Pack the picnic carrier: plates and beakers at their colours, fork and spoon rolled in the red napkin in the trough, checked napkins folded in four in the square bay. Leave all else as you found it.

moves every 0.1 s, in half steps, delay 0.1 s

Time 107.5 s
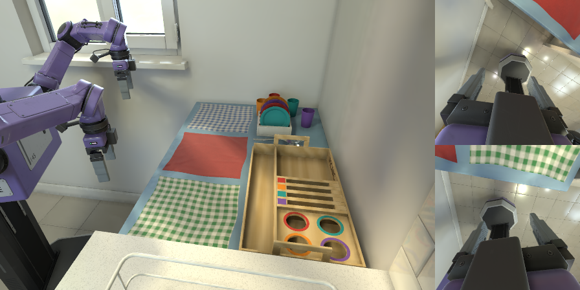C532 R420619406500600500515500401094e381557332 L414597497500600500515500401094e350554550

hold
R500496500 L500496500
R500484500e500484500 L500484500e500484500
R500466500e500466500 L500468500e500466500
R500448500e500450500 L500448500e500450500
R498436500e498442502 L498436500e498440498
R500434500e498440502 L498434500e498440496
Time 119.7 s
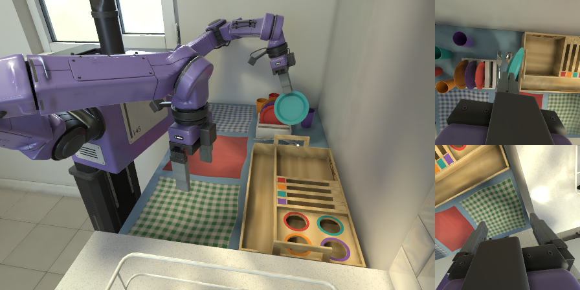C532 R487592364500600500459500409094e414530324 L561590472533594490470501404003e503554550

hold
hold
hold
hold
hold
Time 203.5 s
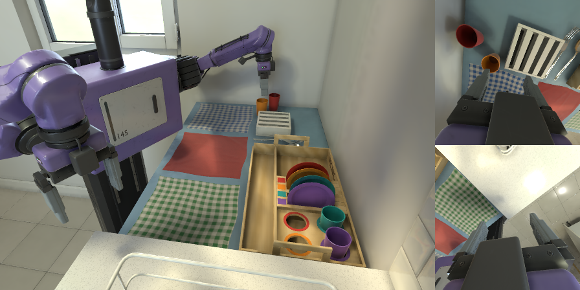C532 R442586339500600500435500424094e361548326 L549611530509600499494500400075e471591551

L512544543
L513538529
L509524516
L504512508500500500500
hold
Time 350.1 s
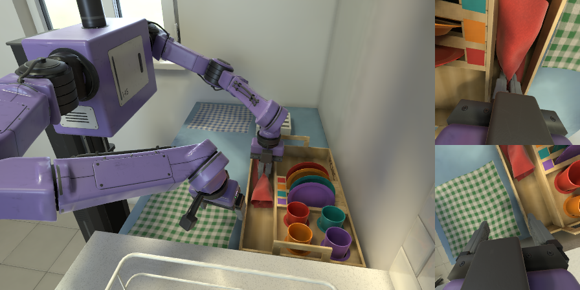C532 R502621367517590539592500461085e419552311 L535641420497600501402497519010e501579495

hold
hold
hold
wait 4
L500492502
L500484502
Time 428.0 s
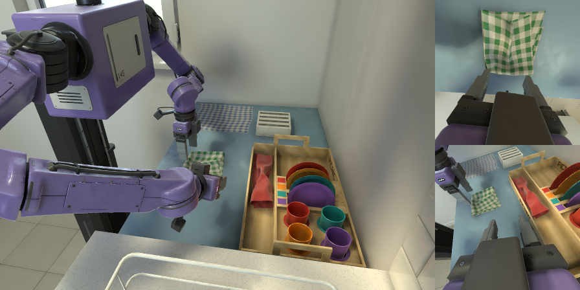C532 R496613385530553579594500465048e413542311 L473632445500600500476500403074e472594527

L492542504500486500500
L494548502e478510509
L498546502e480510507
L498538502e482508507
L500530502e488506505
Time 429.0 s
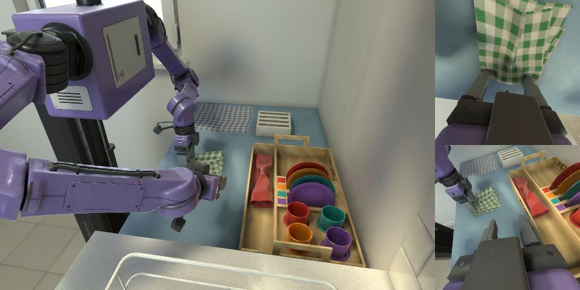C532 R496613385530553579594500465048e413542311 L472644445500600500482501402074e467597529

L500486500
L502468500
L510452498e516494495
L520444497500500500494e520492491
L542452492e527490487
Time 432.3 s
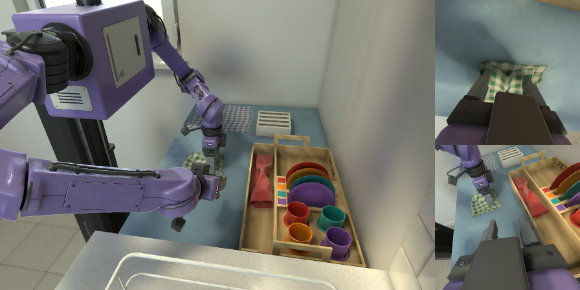C532 R496613385530553579594500465048e413542311 L495644442500600501482501402079e473595522

L498502490500500500508
L498502490
L498502490500500500506
L498502490
L498502490
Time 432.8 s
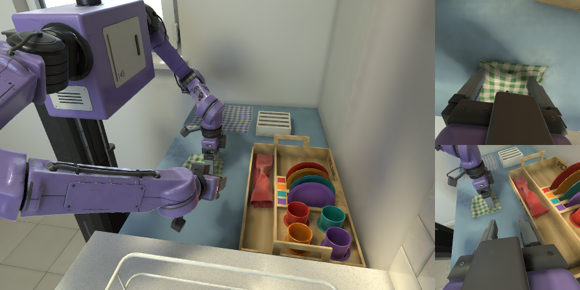C532 R496613385530553579594500465048e413542311 L494644440500600500482500402092e474596521

hold
hold
hold
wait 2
L500492500
L500482500e500500498
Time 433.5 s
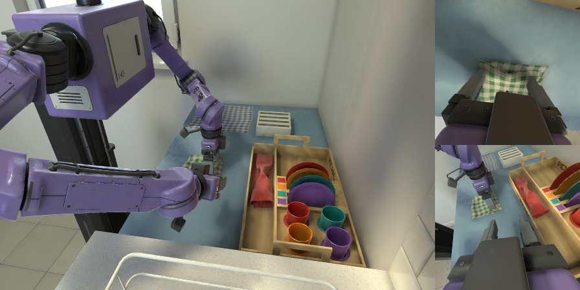C532 R496613385530553579594500465048e413542311 L494644438500600500482500402092e474596520

L498466500e504496498
L496456500500502500500e508494498
L496460500498514498500e510492502
L496472502496528498500e508494506
L494484502496540498500e504496510
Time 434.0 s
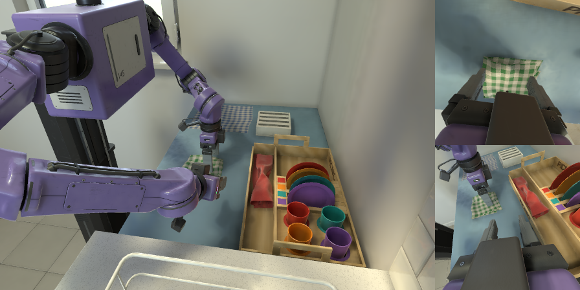C532 R496613385530553579594500465048e413542311 L494638438501600500478500402092e475595520

L494490502496546498497e502496510
L492492500496548496500e502496510
L492492500496548496500e499496512
L492492500494548496500e499496512
L490492500494548498500e499496514
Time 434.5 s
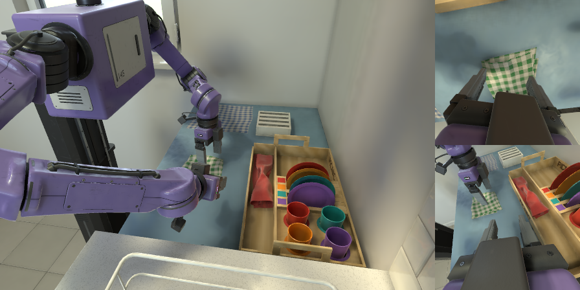C532 R496613385530553579594500465048e413542311 L492635438502600496448498415089e476594522

L490494502494548498500e499496514
L490494502496548498497e499496512
L492492502496548496500e499496512
L492492502496548496500e499496512
L490492500494546498500e501496512
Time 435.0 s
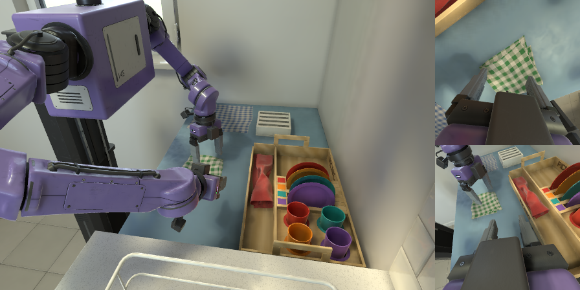C532 R496613385530553579594500465048e413542311 L490634439502600492422497437086e476593525

L490492500494546498500e501494512
L490492502494548498500e501494512
L490492502496548496496e501494512
L490492502496548496500e501494512
L490494502496548496500e502494510
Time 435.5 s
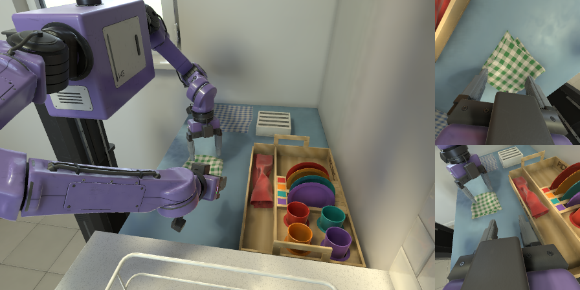C532 R496613385530553579594500465048e413542311 L488632439501599488406497467082e476592527

L490494502494548498500e499494512
L490494502494548498500e500496510
L490492500494546498500e502496510
L490492500496546498497e502496508
L492492502496540498500
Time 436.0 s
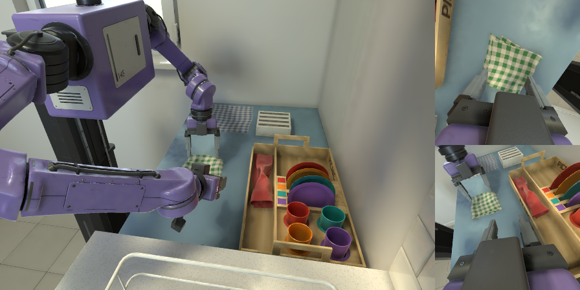C532 R496613385530553579594500465048e413542311 L486631439499599484400499501082e476591529

L494494502496532498500
hold
hold
hold
L500500500500502500500
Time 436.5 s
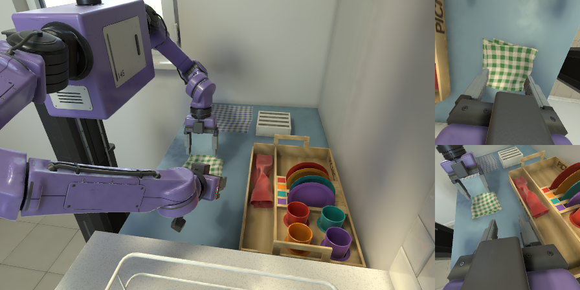C532 R496613385530553579594500465048e413542311 L485630439497598482402500518079e476590531

hold
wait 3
L496520498506500498495
L494538496512500497500e497514478
L494554494516500497494e496518468
L494558494516500497494e494518468
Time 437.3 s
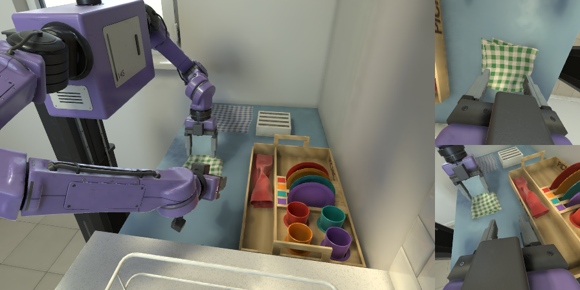C532 R496613385530553579594500465048e413542311 L485632439497599485402500519074e476591529

L496548496512500497500e493514476
L496536498
L498528500
L500524500
L500520500
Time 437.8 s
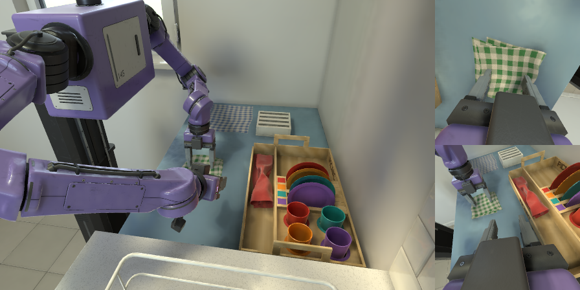C532 R496613385530553579594500465048e413542311 L484642438499600493402500519068e475593525

L500516500
hold
hold
L500504502500500500496
R502500500
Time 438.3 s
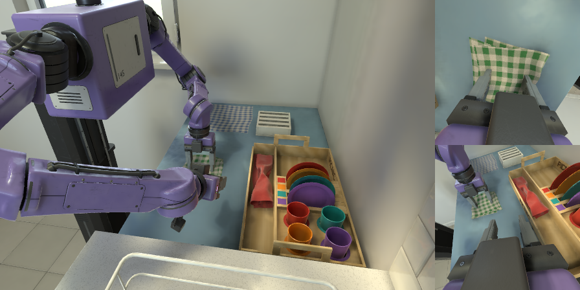C532 R496613385530553579594500465048e413542311 L484644438499600493402501519068e475594525

hold
hold
L500504502500500500494
hold
L500504502500500500494
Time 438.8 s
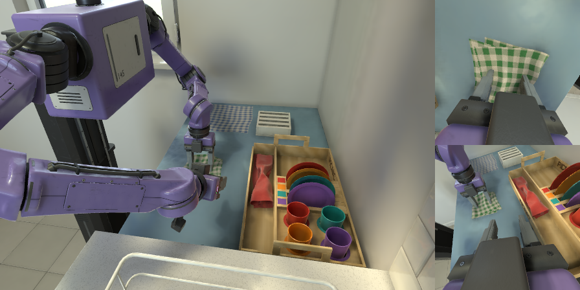C532 R496613385530553579594500465048e414542311 L484644438499600493402501519059e475594525

L500504504
L502504504500500500494
L502504506
L502504504500500500494
hold
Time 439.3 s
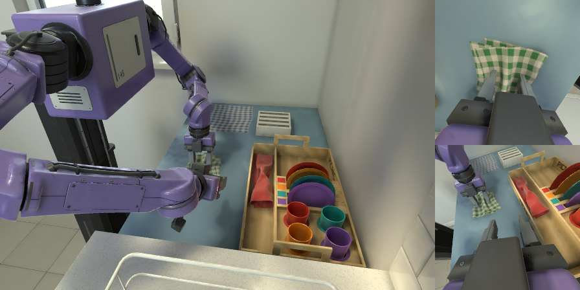C532 R496613385530553579594500465048e414542311 L484644438499600493402501519041e475594525

L500504504500500500494
hold
L500504502500500502497
hold
hold
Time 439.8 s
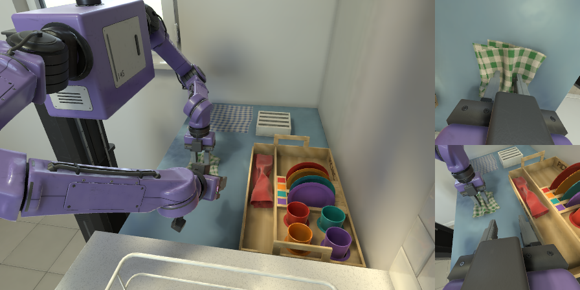C532 R497613385530553579594500465048e414542311 L484644438499600493402500519033e475593526

hold
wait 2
L500504502500500500494
L500504504
L500504504500500500494
L500504506
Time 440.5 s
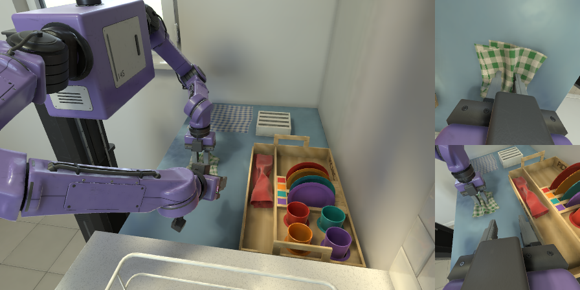C532 R497613385530553579594500465048e414542311 L485644439499600493402501519021e475593526

L500504506500500500494
hold
L500506504500500502495
Le492504500
L500504502502500502496
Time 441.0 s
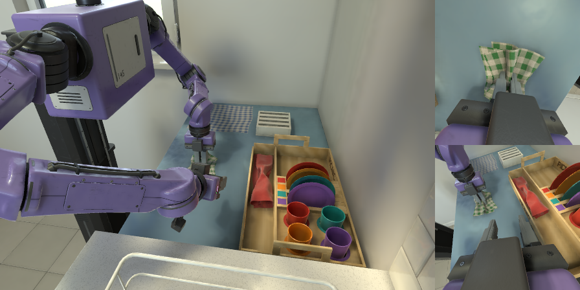C532 R496613385530553579594500465048e414542311 L485644439499600492402501519012e475593527

hold
hold
hold
L500506502500500500497
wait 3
L500494502
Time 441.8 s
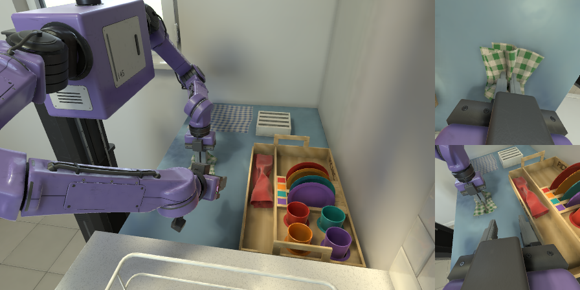C532 R496613385530553579594500465048e414542311 L485644439499600493402501519009e474593526

L500480502
L502460502e512492501
L504442500500498500497e518488497
L510432498e522486495
L518432497500494500500e528482493
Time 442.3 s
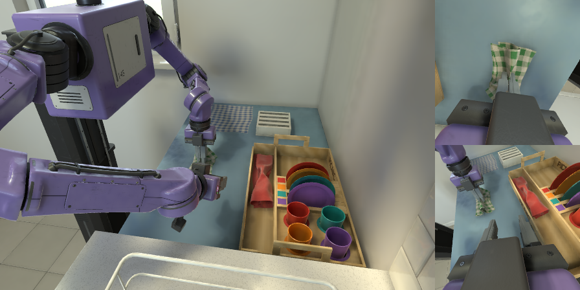C532 R497613385530553579594500465048e414542311 L485638439499600493402500518005e476592526

L536440496498480500500e530480491
L552450495498466500497e529480489
L564458493498456500500e529482489
L572464491498454500500e527482487
L576466492496452500504e527482485
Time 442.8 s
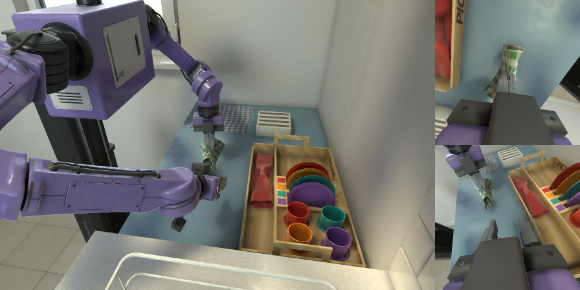C532 R497613385530553579594500465048e414542311 L494627438500600492400500500004e481589525

L579466490496452500500e525480485
L578468492496450498500e525480483
L578470492496450498500e525480481
L578472492496450498500e525482481
L579474490496452498500e523482477
